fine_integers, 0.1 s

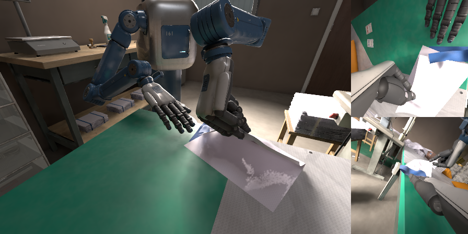R 580 -175 674, 12 6 -99, 89 42 14, 42, tips 79 147 106, 38 204 138, 6 218 145, -25 206 139, -57 174 121. L 897 -55 817, 36 64 -68, -21 77 61, 0, tips 21 -56 178, 23 -76 179, 9 -64 89, -14 -61 80, -31 -59 73. Camera 1182 -333 1062, -83 27 -49, 31 95 0
58045,-17505,67370,16378,25895,1840,4225,7869,14742,10599,3790,20395,13768,631,21798,14459,-2479,20556,13855,-5668,17386,12056,89722,-5513,81684,-1045,25503,9485,0,2111,-5620,17820,2307,-7593,17912,914,-6417,8903,-1395,-6094,7977,-3106,-5919,7265

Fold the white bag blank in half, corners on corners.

58040,-17485,67377,16377,25896,1838,4194,7872,14738,10605,3796,20387,13777,647,21741,14545,-2476,20528,13892,-5673,17386,12054,89707,-5504,81676,-1054,25503,9512,0,2195,-7217,17338,2517,-6072,17437,914,-6360,8932,-1421,-6089,7946,-3037,-5894,7318
